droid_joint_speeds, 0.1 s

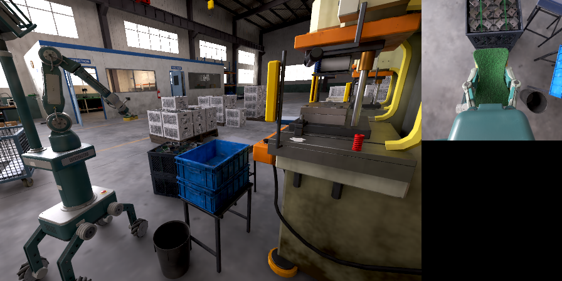R joints 33 1 139 87 22 68, 417 -165 980, 70 -1 -72, 0 -100 1, 43. Base. Camera -657 -1222 1174, 90 33 -29, 34 -94 -4

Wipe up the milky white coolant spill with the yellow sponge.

[0.00, 0.00, 0.00, 0.00, 0.00, 0.00, 0.41, -0.225, -0.221, 0.00]
